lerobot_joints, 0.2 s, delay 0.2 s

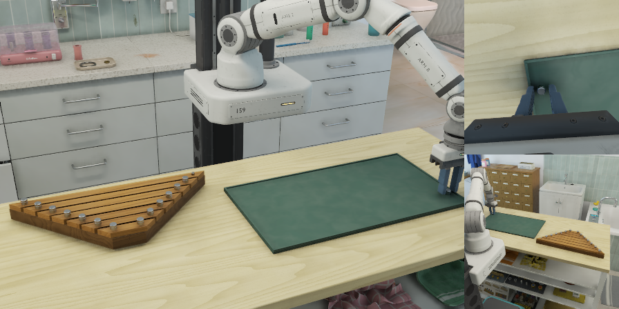R joints -29 63 67 0 50 30, 656 331 27, 0 0 -100, -1 -100 0, 26. Torso joints 590. Base. Camera 1626 -635 746, -83 32 -45, 36 93 1
{"j1.pos": -29.1, "j2.pos": 63.1, "j3.pos": 66.6, "j4.pos": -0.1, "j5.pos": 50.4, "j6.pos": 29.6, "grip.pos": 24, "t1.pos": 590.2, "forward.pos": 0.0, "left.pos": 0.0, "turn_left.pos": 0.0}

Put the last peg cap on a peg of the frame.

{"j1.pos": -29.1, "j2.pos": 63.4, "j3.pos": 66.6, "j4.pos": -0.1, "j5.pos": 50.1, "j6.pos": 29.6, "grip.pos": 0, "t1.pos": 590.1, "forward.pos": 0.0, "left.pos": 0.0, "turn_left.pos": 0.0}
